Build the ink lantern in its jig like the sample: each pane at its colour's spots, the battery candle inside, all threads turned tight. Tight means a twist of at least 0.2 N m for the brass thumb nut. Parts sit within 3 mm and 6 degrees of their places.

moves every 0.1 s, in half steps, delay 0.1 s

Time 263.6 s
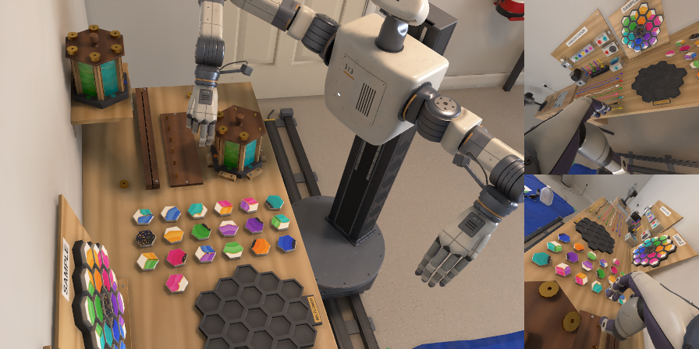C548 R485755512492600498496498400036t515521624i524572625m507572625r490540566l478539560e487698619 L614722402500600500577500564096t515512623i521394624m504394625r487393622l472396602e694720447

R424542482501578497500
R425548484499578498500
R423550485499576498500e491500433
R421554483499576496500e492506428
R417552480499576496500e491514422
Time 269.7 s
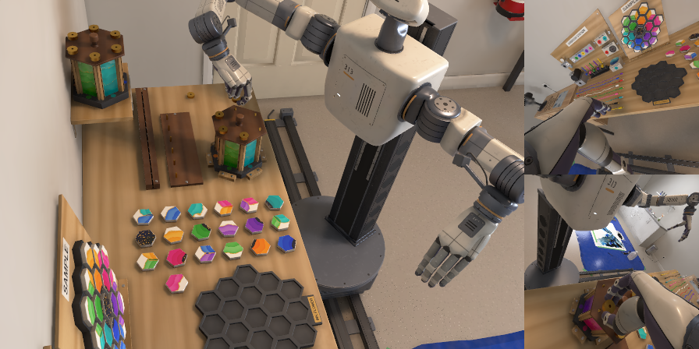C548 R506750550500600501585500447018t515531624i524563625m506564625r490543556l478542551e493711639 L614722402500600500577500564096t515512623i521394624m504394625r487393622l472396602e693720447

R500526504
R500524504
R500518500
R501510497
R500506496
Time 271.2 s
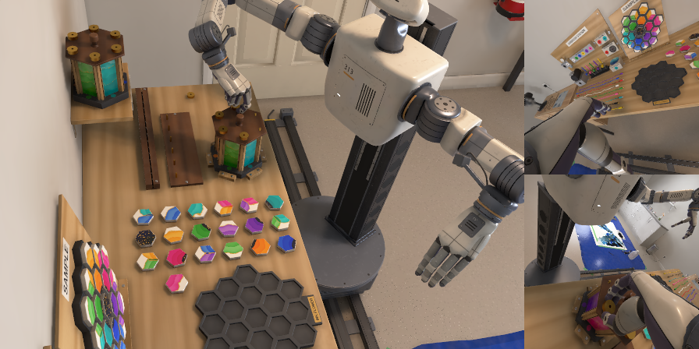C548 R506758550500600501585500447018t515530624i523563625m506564625r490543556l478542551e493713640 L614722402500600500577500564096t515512623i521394624m504394625r487393622l472396602e693720447

Rt500497500i499503500m500503500
Rt500495500i500505500m500505500
Rt500492500i500508500m500507500r500498504l500498504
Rt500494500r500499504l500499503
Rr500498507l501498506
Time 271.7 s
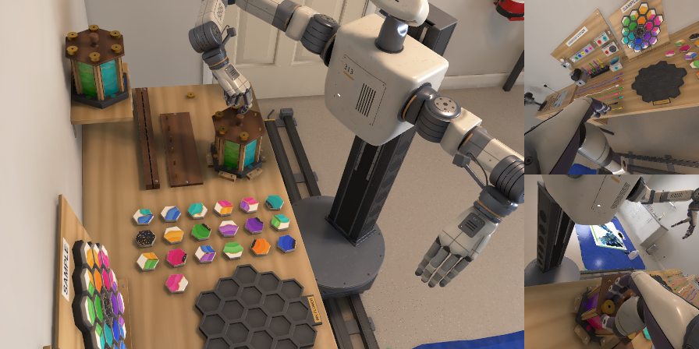C548 R506758550500600501585500447032t515523624i523570625m506570625r490542558l478541552e493713640 L614722402500600500577500564096t515512623i521394624m504394625r487393622l472396602e693720447

Rr500500504
Rr500500504l500500503
Rr500500502l500500502
Rr500500502
R501496502
R501482502r500500502l501500501
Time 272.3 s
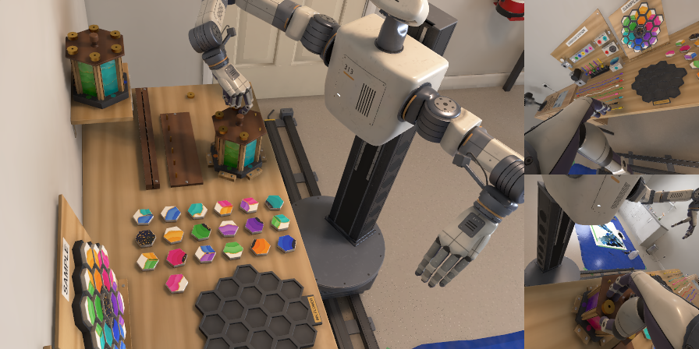C548 R506758550500600501585500447036t515521624i523573625m506572625r490541564l478539558e493713640 L614722402500600500577500564096t515512623i521394624m504394625r487393622l472396602e693720447

R500466500r500499501
R499454498r500499501l501500501
R500450500
R500458500
R500472500
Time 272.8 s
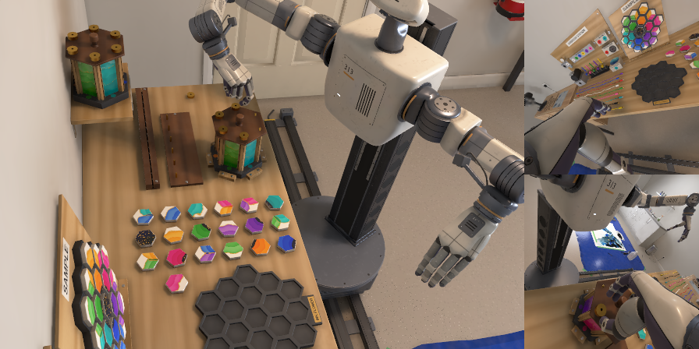C548 R506748550500600500585500447036t515521624i523573625m506572625r490540566l479539559e493711639 L614723402500600500577500564096t515512623i521394624m504394625r487393622l472396602e693720447

R500486500
hold
hold
hold
B500500496
B500500486
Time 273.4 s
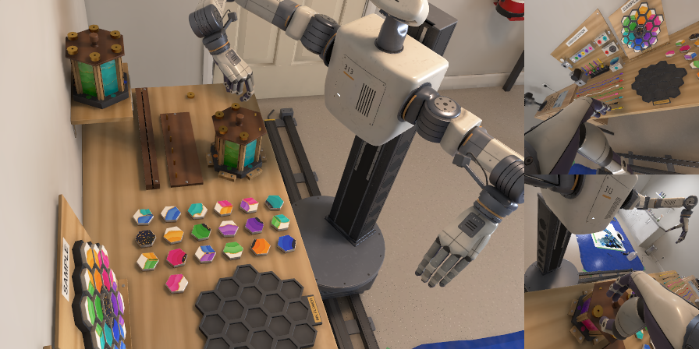C548 R506746550500600501585500447036t515521624i523573625m506572625r490540566l479539559e492710639 L614722402500600500577500564096t515512623i521394624m504394625r487393622l472396602e693720447

B500500471
B500500456
B500500443
B500500433
B500500427
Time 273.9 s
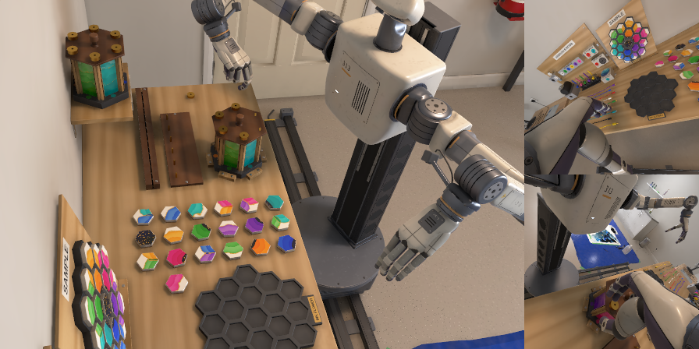C548 R505746566500600501576500436036t515521624i523573625m506572625r490540566l479539559e502710653 L590723404500600500585500553096t515512623i521394624m504394625r487393622l472396602e679720439

B500500424
B500500426
B500500431
B500500440
B500500451
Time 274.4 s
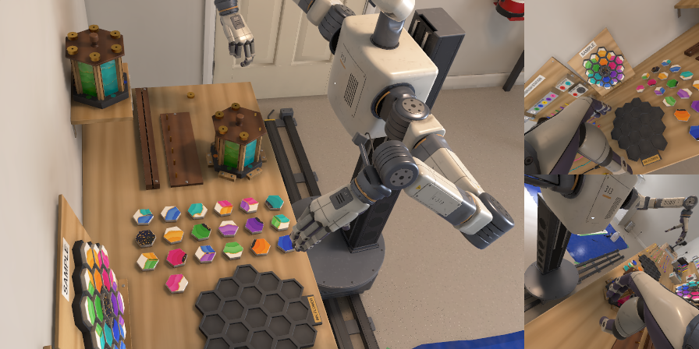C548 R508746594500600500557500418036t515521624i523573625m506572625r490540566l479539559e528710680 L549722416500600500596500529096t515512623i521394624m504394625r487393622l472396602e643720427

B500500465
B500500480
hold
hold
hold
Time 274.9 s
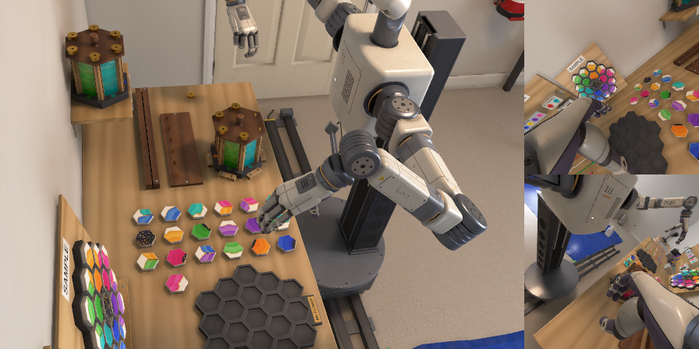C548 R511746604500600500550500413036t515521624i523573625m506572625r490540566l479539559e541710689 L536722423500600500598500520096t515512623i521394624m504394625r487393622l472396602e628720425

hold
hold
R485514501500504500500
R470532501500512500500
R446556499500524500500
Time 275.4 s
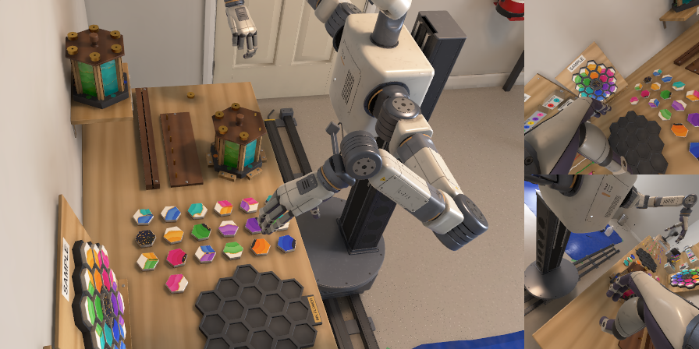C548 R510747604500600500548500412036t515521624i523573625m506572625r490540566l479539559e541711688 L537722422500600500598500521096t515512623i521394624m504394625r487393622l472396602e628720425

R429572500500536500500
R419580501500546500500
R417584502500552500500
R417584502499556503500e492510495
R416584500499556503500e486510491
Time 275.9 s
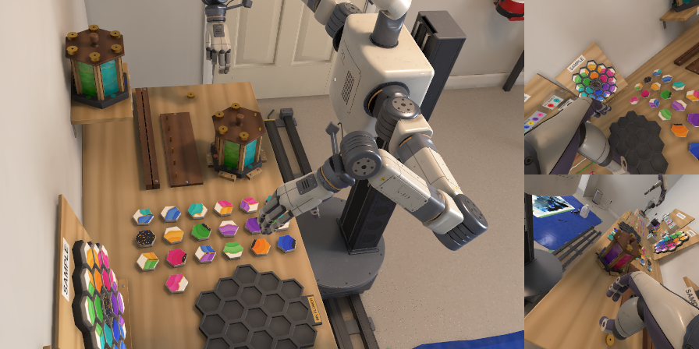C548 R494763604501600500520500402036t515521624i523573625m506572625r490540566l479539559e539715687 L536722422500600500598500521096t515512623i521394624m504394625r487393622l472396602e628720425

R416580500499554503500e480514486
R423576500501546502500e477516485
R434568502501536502500e476508482
R447554501501526502500e479510485
R461536500499516503500e484506487
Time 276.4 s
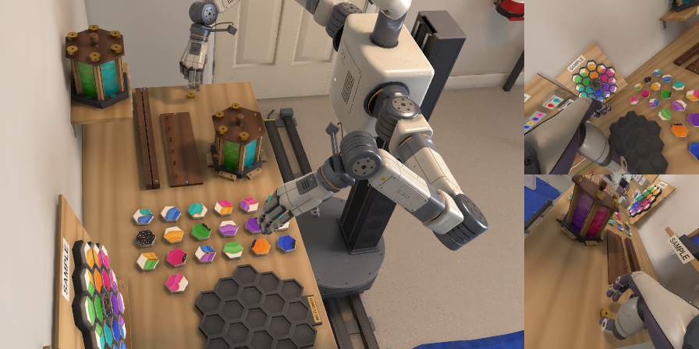C548 R475783604501600500479500402036t515521624i523573625m506572625r490540566l479539559e533718684 L536722422500600500598500521096t515512623i521394624m504394625r487393622l472396602e628720425

R476524499499510503500e487506490
R487512501
hold
hold
hold
hold
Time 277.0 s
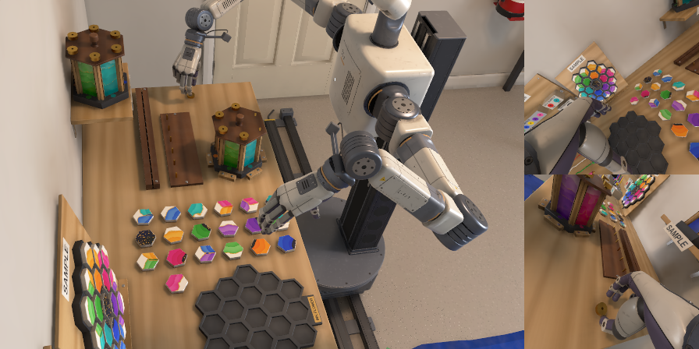C548 R469789604500600500471500404036t515521624i523573625m506572625r490540566l479539559e531719682 L536722422500600500598500521096t515512623i521394624m504394625r487393622l472396602e628720425

R500510500
R500520500
R502528499
R501530497
R499526498
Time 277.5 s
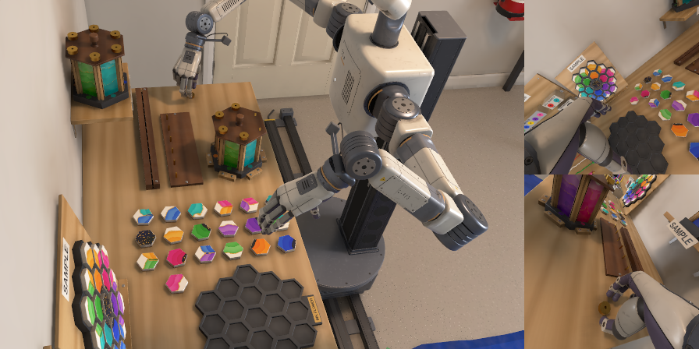C548 R469792604500600500471500404036t515521624i523573625m506572625r490540566l479539559e530720681 L536722422500600500598500521096t515512623i521394624m504394625r487393622l472396602e628720425

R499518498t500506500i501496500m500495500
R500508500502500499500t500511500i501490500m500489500
Ri500490500
Rt500502500i500499500m500499500
Rt500506498i499499499m500498498r500500498l500500498
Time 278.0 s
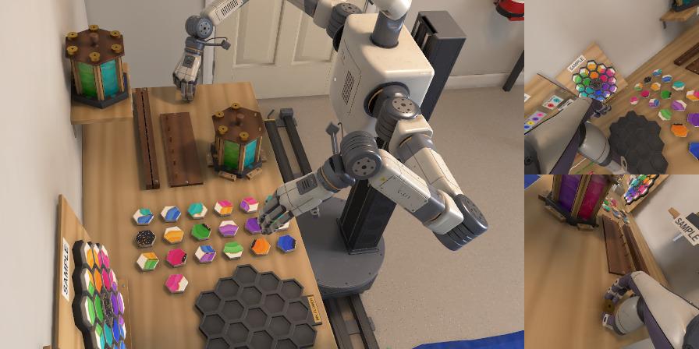C548 R469796603500600501471501404020t515529625i524564625m506564626r490540566l479539559e529722680 L536722422500600500598500521096t515512623i521394624m504394625r487393622l472396602e628720425

Rt501511497i499498499m500496498r500500497
R500498500t501510497l501500497
R500486500i500496500r500500497
R504470499500496500500i500495499m500494498r500500497l501501498
R513448489500484500500t500508498l500500498
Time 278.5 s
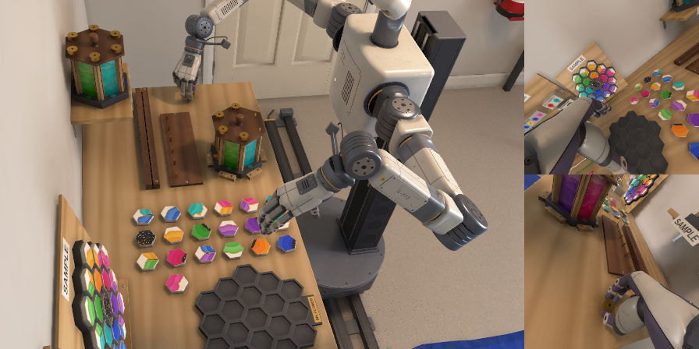C548 R469794604500600501471501404019t515532623i524565625m506565625r490540562l479539556e529721681 L536722422500600500598500521096t515512623i521394624m504394625r487393622l472396602e628720425

R528432472500470500500r500500497l500500498
R546424452500458500500e493478492
R561426440500452500500r500501497l500501498e485474484
R570430432499448498500e478474476
R574432431499446498500e473474470
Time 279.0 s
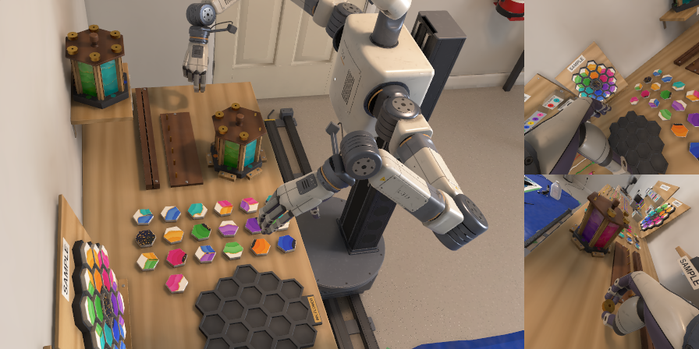C548 R479777594499600501501501400018t515531624i524564625m506564625r490540559l479540553e529717679 L536723422500600500598500521096t515512623i521394624m504394625r487393622l472396602e628720425

R575434428499442498500t501510498r500501498l500501498e469472463
R577438427500442500500
R576440424500442500500
R574446420499444498500i499495499r499501499
R573454416499446498500e453474424
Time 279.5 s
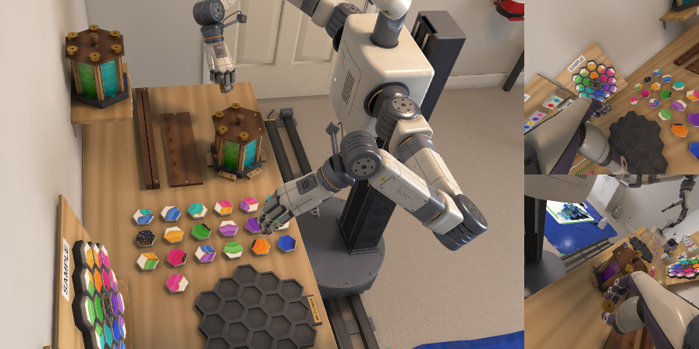C548 R498762576499600500548501412018t515531624i524564625m506564625r490542556l478542551e521711670 L536722422500600500598500521096t515512623i521394624m504394625r487393622l472396602e628720425

R572460410499448498500e453472411
R570466409500452500500
R564472411500458500500
R553478422499468498500
R543484434499476498500e477488425
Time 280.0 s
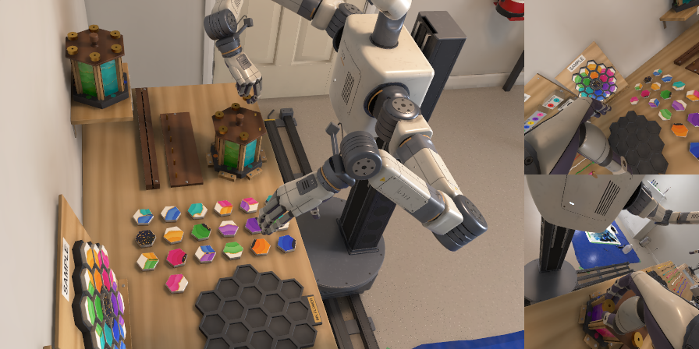C548 R515753554499600500579501439018t515531624i524564625m506564625r489542556l478542551e510705648 L536723422500600500598500521096t515512623i521394624m504394625r487393622l472396602e628721425

R530490454500486500500e489484449
R521494471500492500500
R510498487
hold
R498500501
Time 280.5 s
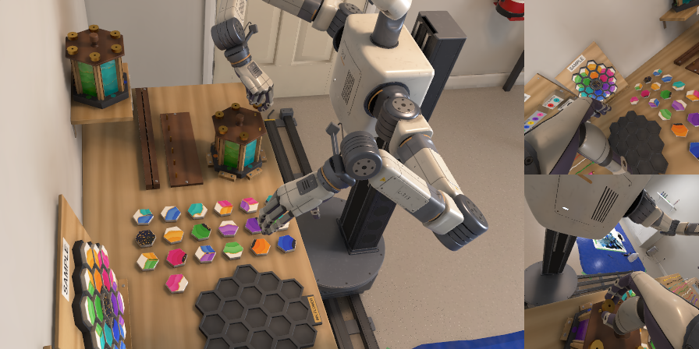C548 R521751545500600501585500447018t515531624i524564625m506564625r489542556l478542551e506703636 L537723422500600500598500521096t515512623i521394624m504394625r487393622l472396602e628720425

hold
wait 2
R498508501
R497518503
R497524503
R497524503
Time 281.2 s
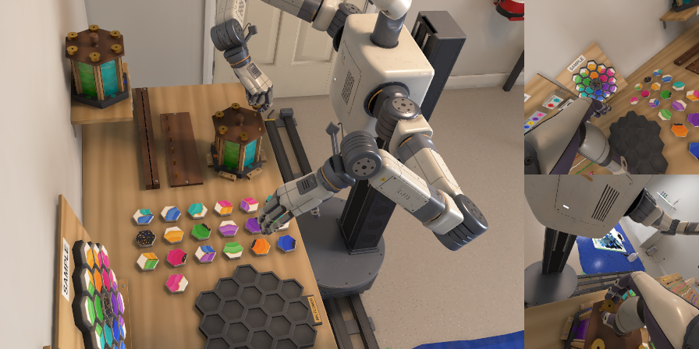C548 R521752546500600500585500447018t515531624i524564625m506564625r489542556l478542551e506704636 L536722422500600500598500521096t515512623i521394624m504394625r487393622l472396602e628720425

R500518500
R501510497
R500506496
R500506496
R501506497
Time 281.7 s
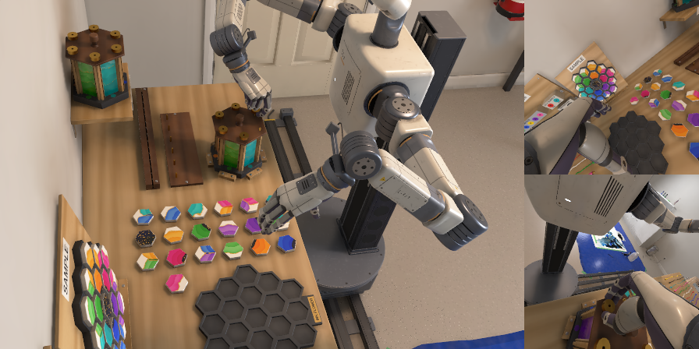C548 R521756546500600500585500447018t515531624i524564625m506564625r489542556l478542551e506706636 L536722422500600500598500521096t515512623i521394624m504394625r487393622l472396602e628720425

R500506500
hold
hold
hold
R502504499500508500500
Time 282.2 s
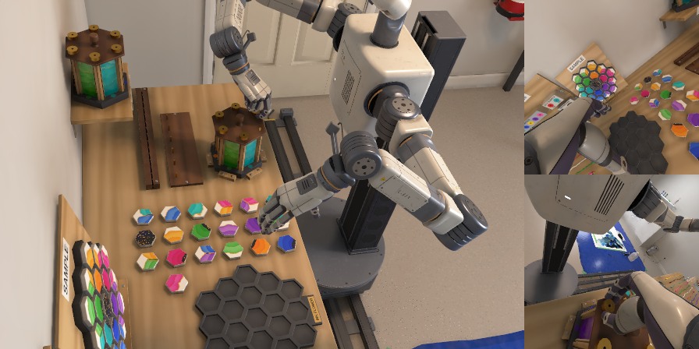C548 R521757545500600500585500447018t515531624i524564625m506564625r489542556l478542551e505707636 L536722422500600500598500521096t515512623i521394624m504394625r487393622l472396602e628720425

R502508499500518500500t500509498r500501500
R503508501500536500500e511484528
R500504500500554500500i499496499m500497499e518472540
R500502500501580502500
R500502500501598502500t502509497e538434554
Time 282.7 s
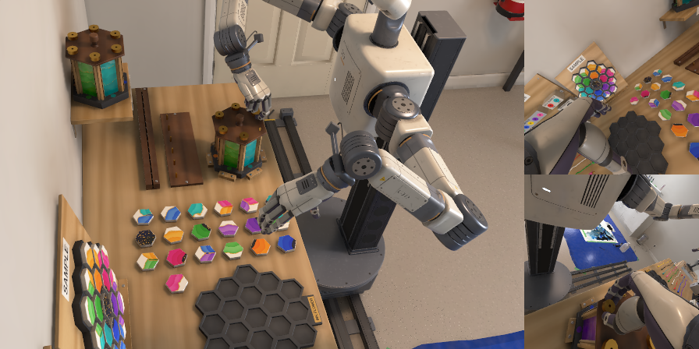C548 R521758546500600500575500434018t514531624i524564625m506563625r490543556l478542551e507704640 L536722422500600500598500521096t515512623i521394624m504394625r487393622l472396602e628720425

R500502500498598501500
R499502498498586501500e544406515
R499502498498576501500t503508498
R499502498498568501500e557380465
R499502498500562500500
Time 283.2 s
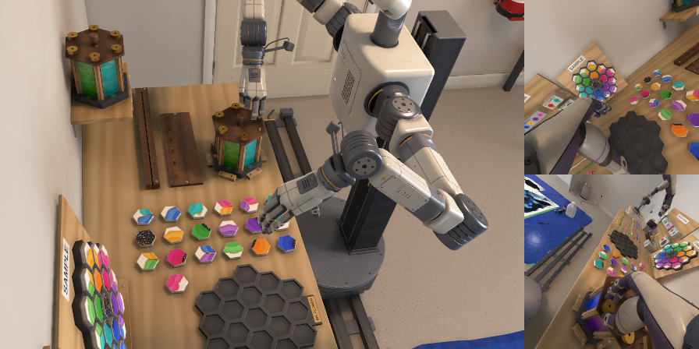C548 R521758546500600501504501400018t514530624i524564625m506563625r490543556l478542551e517684647 L537722423500600500598500521096t515512623i521394624m504394625r487393622l472396602e628720425

R500502500502556499500e550414451
R502502499502556499500e520466469
R499504498500568500500e483514485
R499502498498582501500e463534478
R499502498499594503500
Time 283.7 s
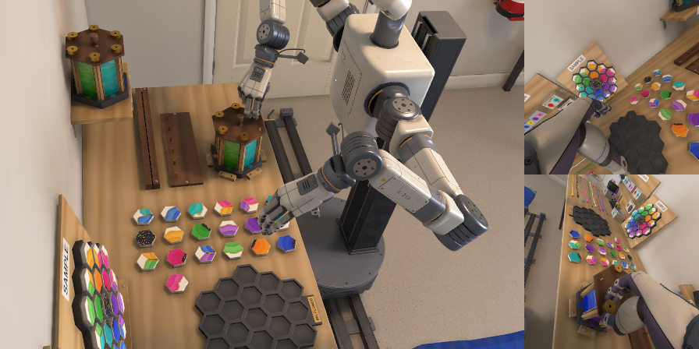C548 R521759546501600501454501411018t514530624i524563625m506563625r490543556l478542551e525669639 L537723422500600500598500521096t515512623i521394624m504394625r487393622l472396602e628720425

R499502498501604502500
R499502496503612501500e512462382
R499502496502614499500
R497502499500614500500e525474377
R497502499500616500500
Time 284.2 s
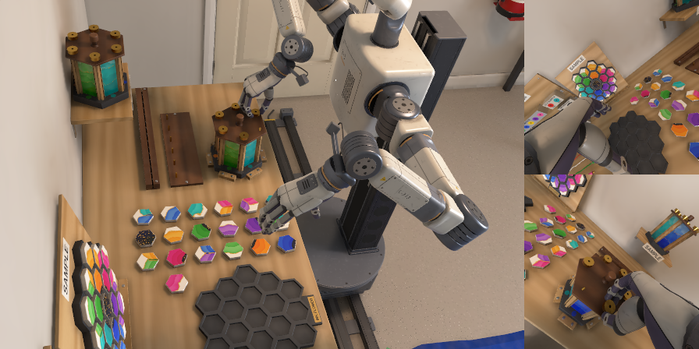C548 R521758545500600500402500478018t515530624i524563625m506563625r490543556l478542551e524666619 L537722422500600500598500521096t515512623i521394624m504394625r487393622l472396602e628720425

R497500499503614501500
R499502498502616499500e487536421
R499502498502610499500e453574450
R497502499501598497500e439590470
R498502501503588497500i499497499m500497500e474548471
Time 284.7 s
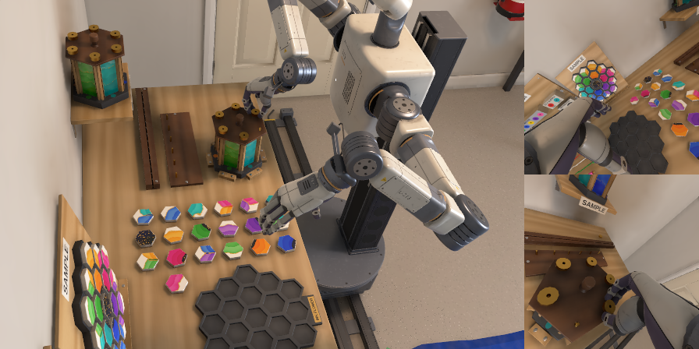C548 R521758545499600499426500568018t514530624i524563625m506563625r490543556l478542551e523671598 L537723422500600500598500521096t515512623i521394624m504394625r487393622l472396602e628720425

R500502500504580499500t502504499i500499500m500499500e538470455
R502502499502570499500t501500500i500501500m500501500e585426442
R500500500500550500500t500498500i500503500m500503500e574438454
Rt500496500i500505500m500505500
R498500501t501493500i500507500m500507500r500498502l500499501
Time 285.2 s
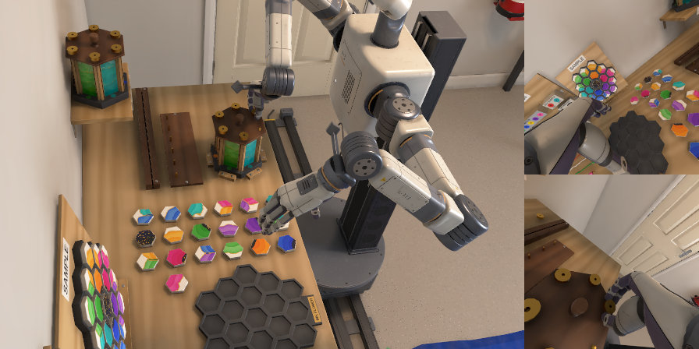C548 R521759545499600501481499598021t514529624i524565625m506565625r490543556l478542551e531667588 L537723422500600500598500521096t515512623i521394624m504394625r487393622l472396602e628720425

Rr500499504l501498505
Rr501497505l500499504
Rr500499506l500499503
Rl500500502
R500498500500492500500r500501503
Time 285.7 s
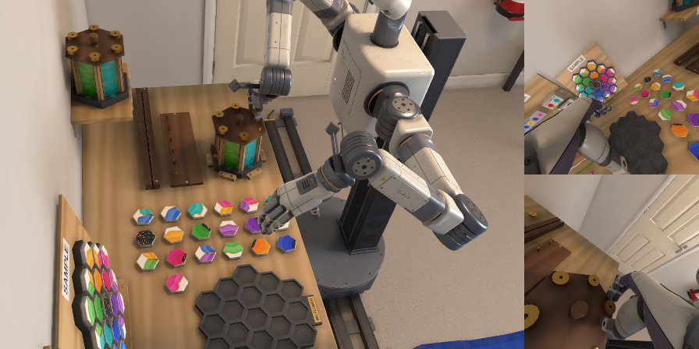C548 R521759545500600500483500599034t515522624i524571625m506571625r490540561l478540555e532666587 L536722422500600500598500521096t515512623i521394624m504394625r487393622l472396602e628720425

R501494502500470500500r500500502l501500502e480510521
R503488501500442500500r500500502e455528543
R503488501500410500500l500500502e438540561
R498488501500390500500r500500501l500500502e456524564
R500494500500382500500e467514571
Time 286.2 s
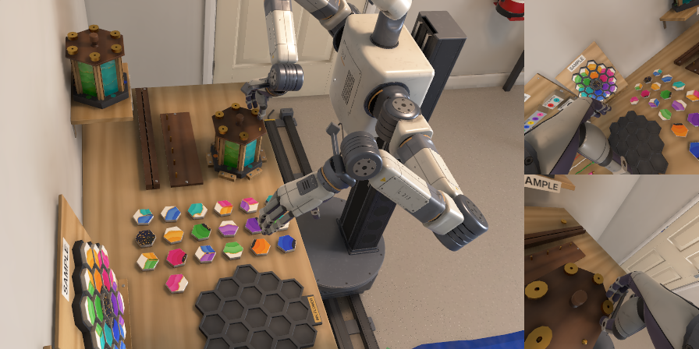C548 R521757545500600501449500586035t515522624i524572625m506571625r490540565l479540558e524671594 L537722422500600500598500521096t515512623i521394624m504394625r487393622l472396602e628720425

R502496499500378500500
R502500499500380500500
R498500501498378501500l501499501
R498500501498378501500e482528625
R498500501500380500500
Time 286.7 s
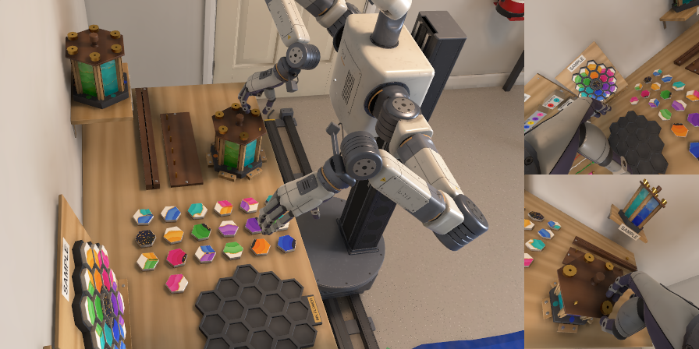C548 R521756545500600501400500501035t515522624i524572625m506572625r490540566l478539559e517674615 L537723422500600500598500521096t515512623i521394624m504394625r487393622l472396602e628720425

R500500500500384500500e491548626
R500500500499388498500
R498500501499398498500
R496500501497408499500e503544569
R497500499497416499500
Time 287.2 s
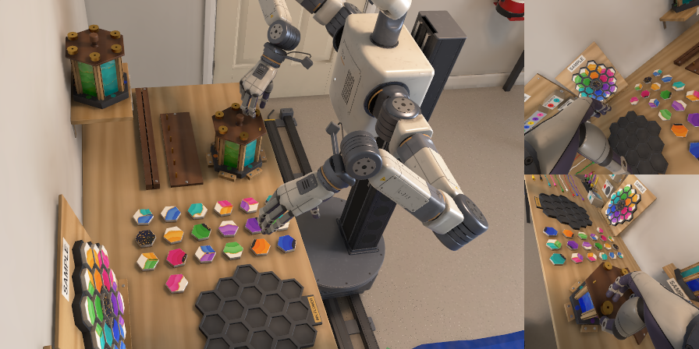C548 R522756546500600501443501418035t515522624i524572625m506572625r490540566l479539560e515686644 L536722422500600500598500521096t515512623i521394624m504394625r487393622l472396602e628720425

R497500499500420500500
R499500498500420500500e475584518
R497500499500414500500e463618504
R498502501499404498500e457646482
R498502501500396500500e462622451
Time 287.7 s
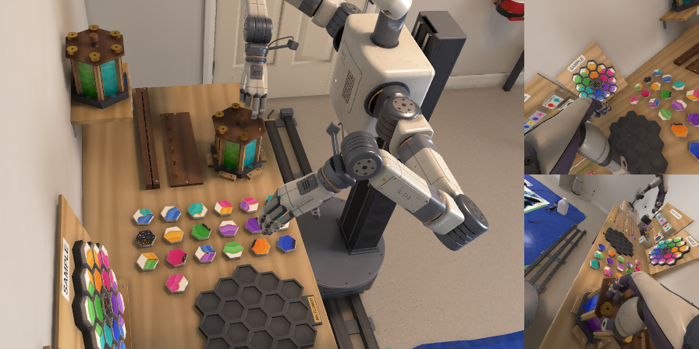C548 R522756545500600501510501401035t515522624i524572625m506572625r490540566l479539560e511702651 L537723422500600500598500521096t515512623i521394624m504394625r487393622l472396602e628720425

R500502500500388500500
R501500497500382500500t500504500i500496500m500496500
R501506497500378500500i500491500e476526398
R499514498500378500500t500504500i500496500m500496500
R500516500500394500500t500504500i500496500m500496500
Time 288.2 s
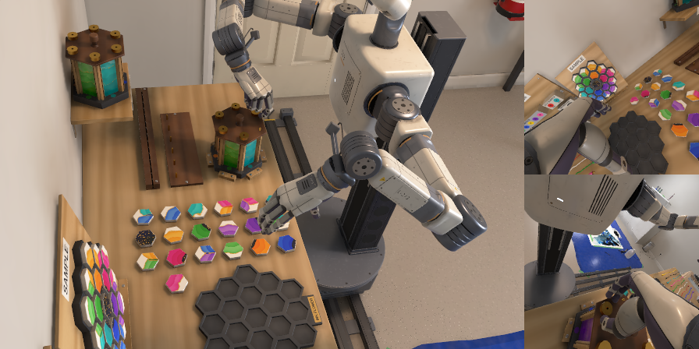C548 R521756545500600500587500451029t515524624i524568625m506569625r490540566l479539560e503723634 L536722422500600500598500521096t515512623i521394624m504394625r487393622l472396602e628721425

R500512500501422502500i500497500m500496500e494500429
R500508500501476502500t500504500m501496500
R500504500503530501500t500502500i500501500m501500500l500500499
R499502503503578501500t501506498i499499499m500499499r500500498l500501498
R499500503501604502500t501509498i499498499m500498499r500500497l501500497e511492594
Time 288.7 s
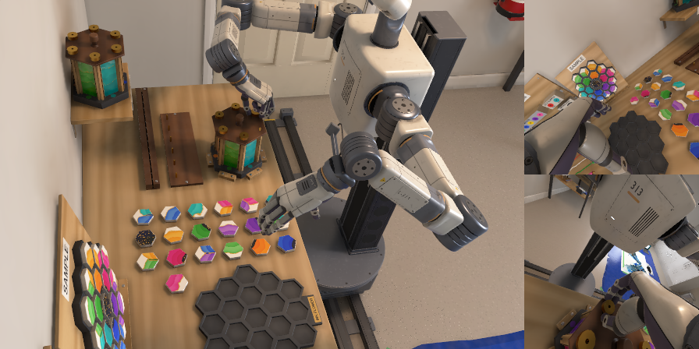C548 R521759545501600500600499498021t515527624i524563625m506564625r490540566l479539560e502724622 L536723422500600500598500521096t515512623i521394624m504394625r487393622l472396602e628720425

R501500502499618503500l501500497
R502500499498620501500t501507498i500496499m500495498r500500497l501500497e525470604
R502500499498616501500i500495499r500500497
R500500500498610501500t502507498l500500498e529440568
R500498500498602501500r500500497l500500498
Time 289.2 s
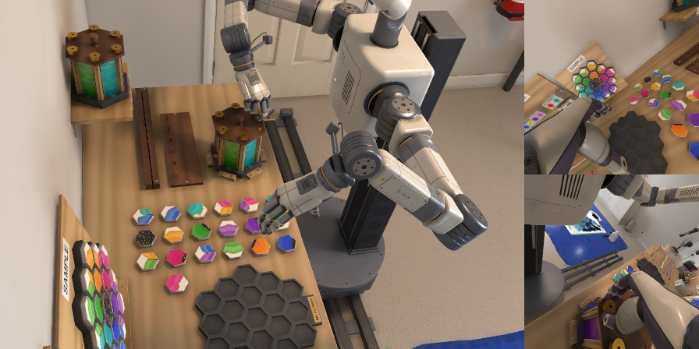C548 R521759546500600501553501415019t514530624i524563625m507564624r490540562l479539556e506719645 L536722422500600500598500521096t515512623i521394624m504394625r487393622l472396602e628720425

R500498500498596501500i499497500l500500498
R500498500500592500500e512442504
R500498500500590500500r500501498l500501498e508436486
R500500500500588500500t501506499i499497499m500496499
R500500500498590501500t501504499i499498499m500497499
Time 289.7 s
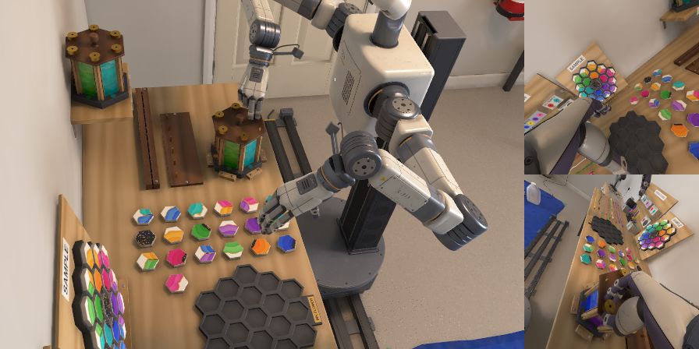C548 R521759546500600501481501402019t515530623i524563625m507564624r490540559l479539553e511704650 L536722422500600500598500521096t515512623i521394624m504394625r487393622l472396602e628720425

R500500500500600500500t501505499i499497499r499501499l500501499e488456423
R500500500500610500500m499496499r499502499
R499500498500616500500l500501500e491450377
R499500498500622500500
R500500500500624500500e505470367
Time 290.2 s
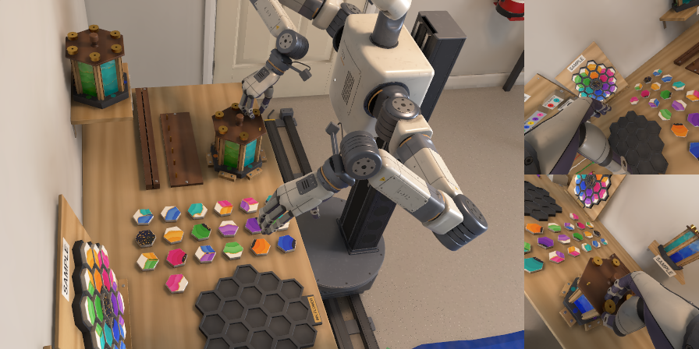C548 R521759545500600500410500457019t515529624i524563625m506564625r490542557l478541551e508694630 L536723422500600500598500521096t515512623i521394624m504394625r487393622l472396602e628720425

R500500500502622499500t501507499e520458379
R500500500502622499500t501508499i499496499m500496499l500500499e540438392
R503500501502622499500t501507499i500497499m500497499r500501499e553428404
R503500501501624502500t502508498e554438419
R500500500500620500500t501506498e551450433
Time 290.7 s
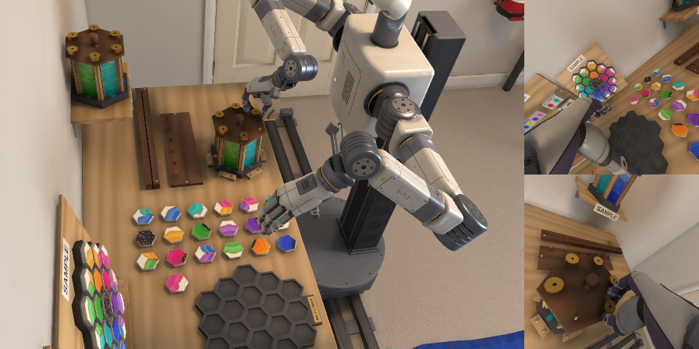C548 R521759545500600500412500548019t514529624i523563625m506563625r490543557l478541551e515681602 L536723422500600500598500521096t515512623i521394624m504394625r487393622l472396602e628720425

R501500502502604499500t500502500i499498500m500499500e571436438
R501500502499582498500t500499500i499501500m500501500r500499501e587426441
R500500500500546500500t501497500i499503500m500503500e568446459
Rt501495500i500505500m500506500
R500500500t501493500i500508500m500507500r500499504l500500503
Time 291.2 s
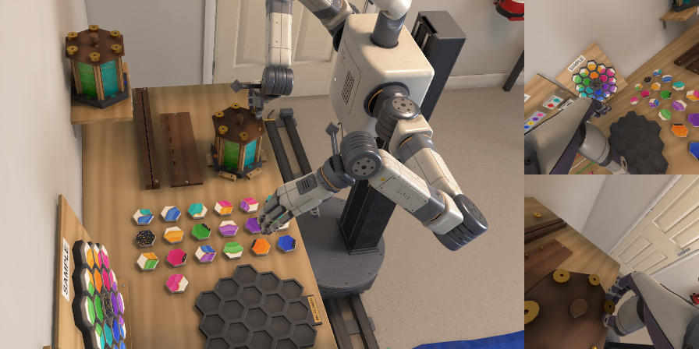C548 R521759546500600500480500598020t513528624i524564625m506564625r490543556l478541551e532666588 L536722422500600500598500521096t515512623i521394624m504394625r487393622l472396602e628720425

R498500501499500498500t501495500i500506500l500499503
Rl501498506
R503498501500488500500r500500502l501499503e493502509
R503492501500464500500r500500502e473514525
R503488501500434500500r500500502l500500502e450532547
